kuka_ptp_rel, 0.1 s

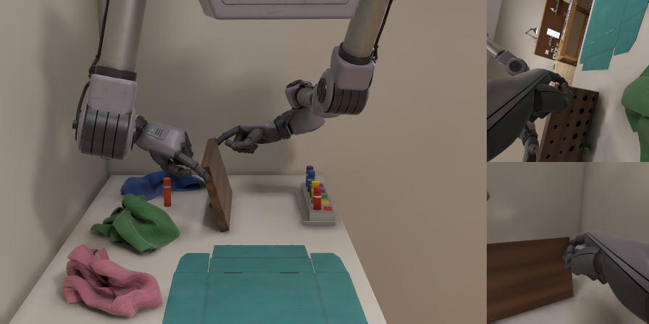R joints 20 -5 65 61 -75 -47, 497 -7 104, -27 61 -74, 68 67 30, 0, tips 32 78 94, 27 111 121, 5 40 64, -11 38 59, -27 36 54. L joints -15 12 115 71 -99 -124, 286 136 124, 31 -50 -81, 65 73 -21, 0, tips 33 -78 94, 26 -110 121, 5 -40 64, -11 -38 59, -27 -36 55. Torso joints 708. Base. Camera -1152 254 533, 95 -17 -25, -17 -99 0

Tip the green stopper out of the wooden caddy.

R: PTP_REL {A1 -0.10, A2 0.05, A3 0.13, A4 0.03, A5 -0.04, A6 0.02}
R: SET_index({index_x 0.0, index_y 1.0, index_z -0.5})
